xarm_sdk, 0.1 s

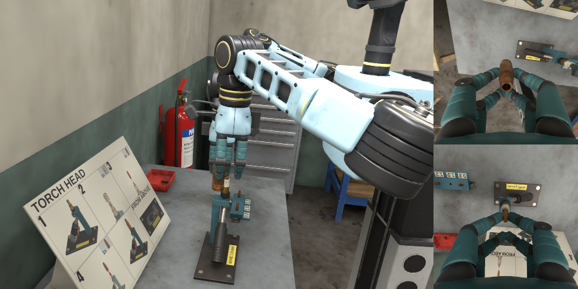R 412 27 235, 0 0 -100, 6 100 0, 3, tips 19 -10 130, 19 9 130, -19 5 128, -19 -5 128. L 401 236 325, 1 0 -100, 0 -100 0, 16, tips 18 17 129, 19 -15 130, -19 -5 130, -19 5 130. Base. Camera 435 858 602, -1 -94 -34, -100 -1 7
right.set_servo_cartesian([412.3, 26.9, 235.0, 179.8, -0.1, 176.7])
right.set_gripper_position(22)
right.move_thumb(18.8, -9.8, 129.5)
right.move_index(18.6, 9.3, 130.0)
right.move_middle(-18.6, 4.7, 127.7)
right.move_ring(-18.6, -4.8, 127.6)
left.set_servo_cartesian([400.8, 236.4, 325.4, -179.9, -0.3, -0.2])
left.set_gripper_position(121)
left.move_thumb(18.5, 16.6, 129.5)
left.move_index(18.6, -15.5, 130.0)
left.move_middle(-18.6, -4.5, 130.3)
left.move_ring(-18.6, 4.5, 130.3)
base.move(0.0, 0.0, 0.0)

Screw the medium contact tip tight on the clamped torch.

right.set_servo_cartesian([406.7, 15.3, 235.5, 179.8, -0.1, 138.7])
right.set_gripper_position(0)
right.move_thumb(18.9, 14.2, 115.5)
right.move_index(18.6, -28.4, 102.0)
right.move_middle(-18.6, -25.2, 104.7)
right.move_ring(-18.6, 25.1, 104.6)
left.set_servo_cartesian([400.5, 236.5, 325.7, -180.0, -0.4, -0.2])
left.set_gripper_position(7)
left.move_thumb(18.4, -11.5, 113.9)
left.move_index(20.6, 26.5, 97.0)
left.move_middle(-18.6, 35.4, 93.8)
left.move_ring(-18.6, -35.5, 93.8)
base.move(0.1, 0.1, 0.0)
